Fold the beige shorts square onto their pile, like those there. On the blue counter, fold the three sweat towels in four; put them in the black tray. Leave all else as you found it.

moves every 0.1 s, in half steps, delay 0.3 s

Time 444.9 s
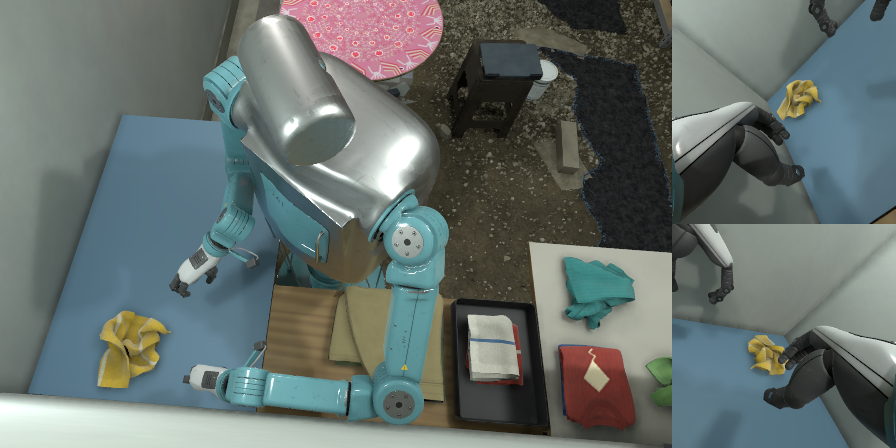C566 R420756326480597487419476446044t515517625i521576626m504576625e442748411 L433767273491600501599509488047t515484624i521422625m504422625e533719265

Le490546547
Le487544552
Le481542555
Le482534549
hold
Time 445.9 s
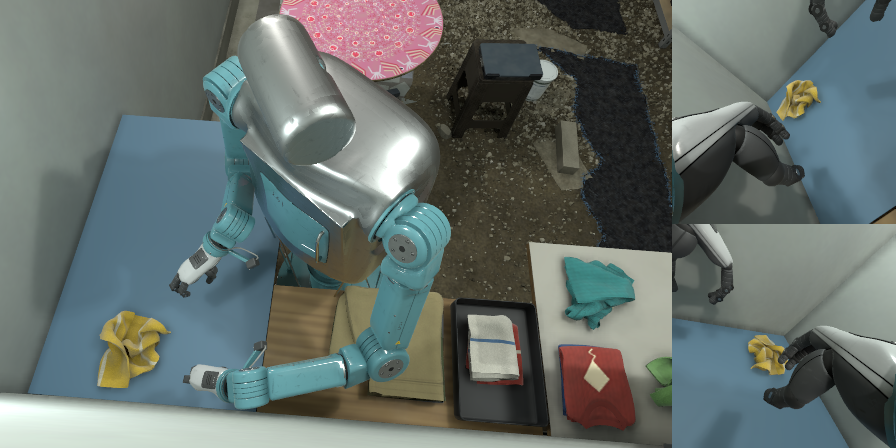C566 R420756326480597487419476446044t515517625i521576626m504576625e442748411 L433767273491600501599509488047t515484624i521422625m504422625e529736284

R410516489503488495500
R401518486503486495500
R401516486503486495500
R401518486505486495500e429474503
R401518486505486495500
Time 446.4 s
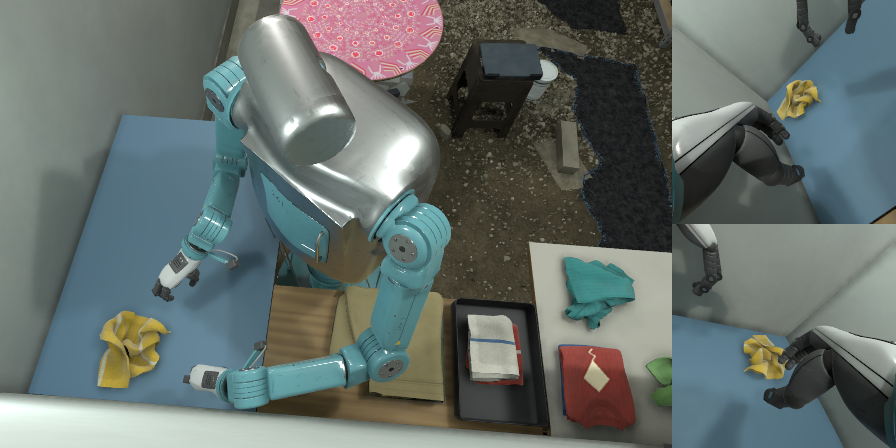C566 R404759324484598488423480439044t515517625i521576626m504576625e429746412 L433767273491600501599509488047t515484624i521422625m504422625e529735283

R399518487503486495500
R401518486503486495500
R401518486503486495500
R401518484503486495500
R401518484503486497500
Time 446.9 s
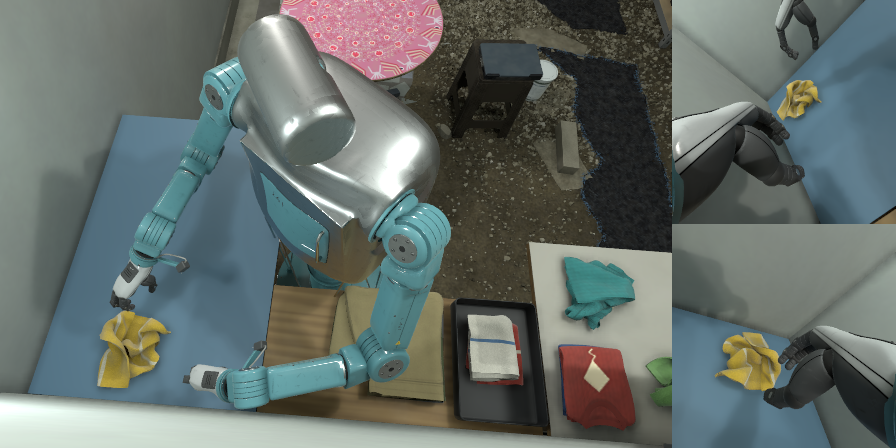C566 R378764320490599491431486429044t515517625i521576626m504576625e412738411 L433767273491600501599509488047t515484624i521422625m504422625e529735283

R405516488503486497500
R422514490503490497500
R443510492503492497500
R471506496
hold
